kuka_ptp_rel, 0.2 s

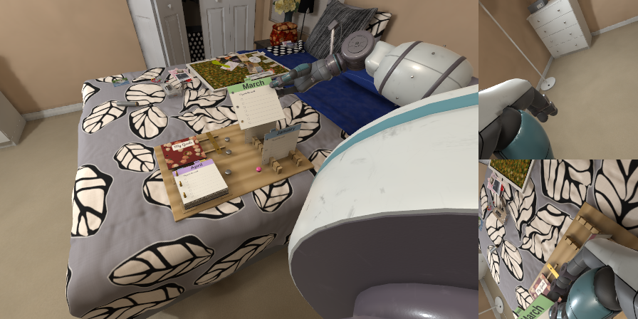R joints -36 51 77 107 119 -59 83, 434 -703 976, 68 72 -12, 34 -45 -82, 0, tips 21 50 153, 34 68 154, 9 68 154. L joints 91 44 -23 104 50 -104 27, 788 338 1074, 0 0 -100, -100 0 0, 119, tips 22 14 152, 30 -130 154, 6 -130 154. Torso joints 346. Base. Head -60 45. Camera 202 -70 1298, 35 -61 -71, -87 -50 0

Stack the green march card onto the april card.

R: PTP_REL {A1 -4.70, A2 4.02, A3 0.64, A4 4.32, A5 -2.84, A6 -0.35, A7 11.97}
L: PTP_REL {A1 -0.18, A2 0.05, A3 0.01, A4 0.01, A5 -0.01, A6 0.12, A7 -0.01}
SET_torso({t1 1.1})
